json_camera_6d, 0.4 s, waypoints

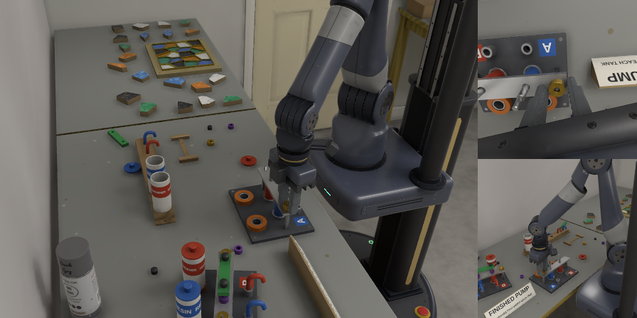R 109 98 1124, -2 82 57, 49 51 -71, 29. Base. Camera 808, 2 -82 -57
{"arm": {"position": [0.109, 0.098, 1.124], "rotation": [0.871, -0.268, 0.411, 0.490, 0.506, -0.709], "gripper": 0.029}, "base": [0.000, 0.000, 0.000]}

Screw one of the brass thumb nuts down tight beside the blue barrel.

{"arm": {"position": [0.110, 0.098, 1.124], "rotation": [0.974, -0.116, 0.195, 0.226, 0.564, -0.794], "gripper": 0.012}, "base": [0.000, 0.000, 0.000]}
